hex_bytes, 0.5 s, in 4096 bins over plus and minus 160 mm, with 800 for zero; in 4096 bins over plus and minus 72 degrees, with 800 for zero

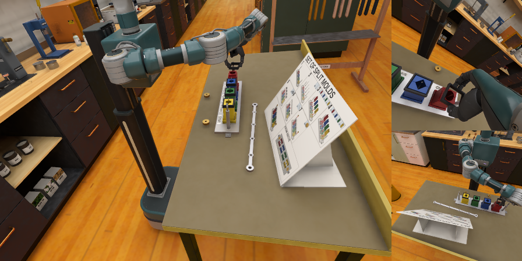R 127 478 1084, 1 100 -2, -93 1 36, 43, tips 15 17 124, 24 75 125, 7 76 125, -10 42 56, -22 41 51. Base. Camera 1481, -9 62 78, 99 14 0

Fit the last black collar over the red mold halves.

7E485B9258097F974CB37800800800800800800800800800800800800800800800800800800
